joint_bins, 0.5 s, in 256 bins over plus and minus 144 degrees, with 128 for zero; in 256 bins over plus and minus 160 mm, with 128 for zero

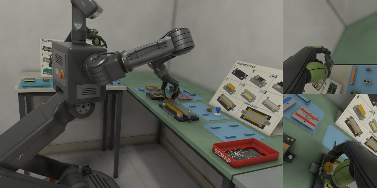R joints 121 33 -123 119 67 -74 109, 474 -142 53, 1 -1 -100, 94 -33 2, 30, tips 17 24 124, 24 68 125, 6 72 126, -9 40 59, -21 40 54. L joints 1 69 56 134 62 -108 36, 327 468 230, 31 15 -94, -85 -39 -34, 0, tips 33 -78 94, 29 -110 121, 5 -40 64, -10 -37 59, -22 -38 55. Torso joints 233. Base. Camera -331 -1019 403, 55 78 -28, 83 -55 8

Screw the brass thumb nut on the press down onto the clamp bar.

130 139 123 126 137 156 77 84 128 128 128 128 129 129 128 126 128 128 128 130 128 128 131 128 128 128 128 128 128 128 0 128 128 128 128 128 128 128 128 128 128 128 128 128 128 128 127 128 128 128
